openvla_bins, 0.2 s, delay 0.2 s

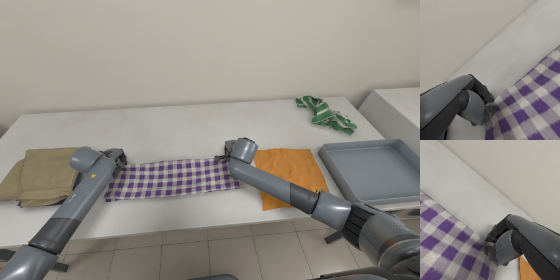R 86 83 809, -1 66 75, -9 -75 65, 0, tips 17 44 121, 25 59 124, 6 59 124, -13 54 121. L -375 116 780, -2 67 74, 8 74 -67, 0, tips 17 -44 121, 24 -58 125, 6 -56 124, -13 -52 121. Base. Head -7 49. Camera 1489, 0 -66 -75

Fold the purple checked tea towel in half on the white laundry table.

128 128 130 128 128 128 0 127 116 133 128 135 130 128 131 130 128 131 128 128 128 130 128 128 128 0 127 138 131 129 122 130 128 124 129 128 124 128 128 128 128 128 128
